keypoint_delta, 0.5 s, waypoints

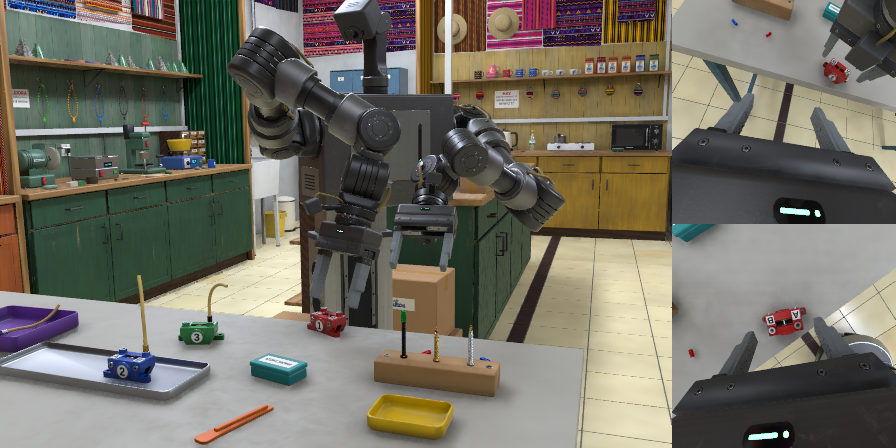R -9 289 1089, -27 93 -24, -68 -1 73, 80. L 144 254 1183, -24 66 -71, -95 0 32, 80. Camera 347, 0 15 99, 100 2 0

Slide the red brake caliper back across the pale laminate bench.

R490537492501500500501501500 L500500500
